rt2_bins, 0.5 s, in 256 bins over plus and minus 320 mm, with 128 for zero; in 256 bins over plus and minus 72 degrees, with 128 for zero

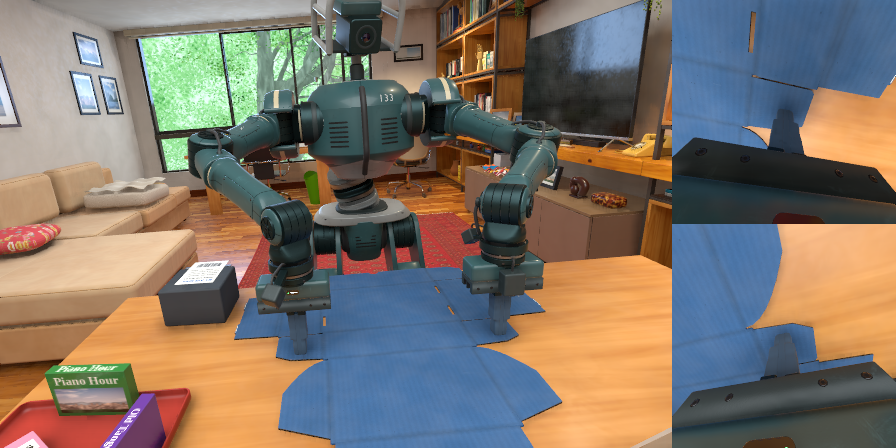R 576 -172 15, 1 0 -100, -1 -100 0, 0. L 572 157 15, 0 -1 -100, 1 100 -1, 0. Base. Camera 1118 -109 377, -96 2 -29, 4 100 -7

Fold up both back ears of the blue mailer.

0 127 120 143 128 128 128 255 127 136 143 128 128 128 255 128 128 128
